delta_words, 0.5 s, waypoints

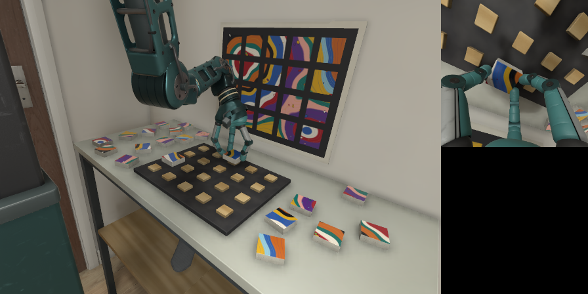R 44 306 661, 0 100 0, -75 0 66, 42, tips 0 -53 153, 15 9 152, -15 9 151. Base. Camera 1194, 2 41 91, 100 -6 0

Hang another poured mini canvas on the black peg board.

R down 14 close 15t500509499i497498499m503498498 B500500500
